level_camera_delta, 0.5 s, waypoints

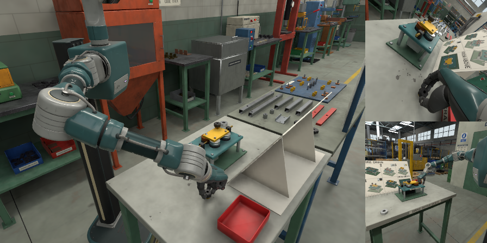R 67 540 536, -1 100 1, 68 0 73, 19, tips 15 29 124, 24 64 126, 6 63 125, -10 43 56, -22 42 51. Base. Camera 566, -1 46 89, 100 3 0

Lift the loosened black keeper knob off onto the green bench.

R501502500500500500485t503517495i498490497m500493497r500500500l500500500 B500500500
